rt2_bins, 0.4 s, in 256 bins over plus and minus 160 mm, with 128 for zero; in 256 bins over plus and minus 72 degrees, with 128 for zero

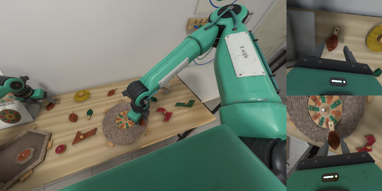R 353 -83 883, 0 1 -100, 61 -79 -1, 39. L 683 441 850, 24 -3 -97, -9 -100 1, 66. Base. Camera 129 -23 1343, 62 -22 -75, -33 -94 0

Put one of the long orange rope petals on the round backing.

0 119 138 108 128 128 125 168 128 128 128 128 128 128 101 128 128 128
